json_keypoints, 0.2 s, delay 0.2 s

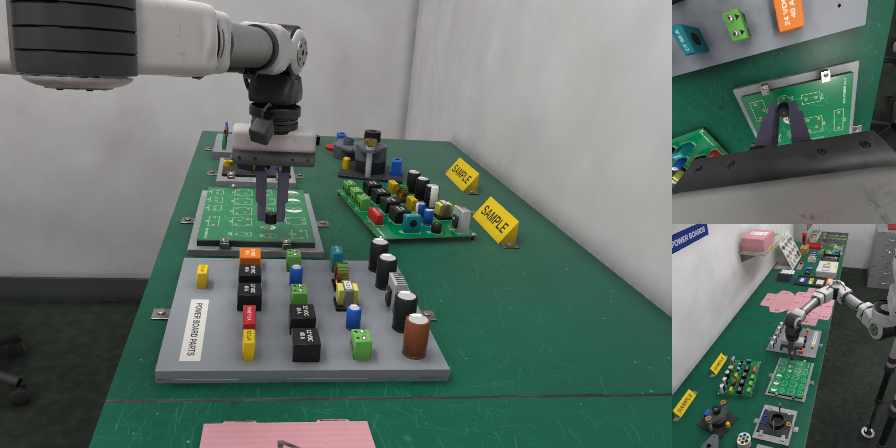R 654 50 43, 0 0 -100, -100 0 0, 16. Base. Camera 620 -818 342, 14 93 -34, 99 -12 7
{"arm": {"points": [654.4, 50.0, 162.7, 671.9, 49.7, 42.7, 636.4, 49.7, 42.8]}, "base": [0.0, 0.0, 0.000]}

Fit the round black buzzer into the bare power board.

{"arm": {"points": [654.4, 50.0, 155.6, 664.3, 49.6, 35.6, 644.0, 49.7, 35.7]}, "base": [0.0, -0.2, 0.000]}
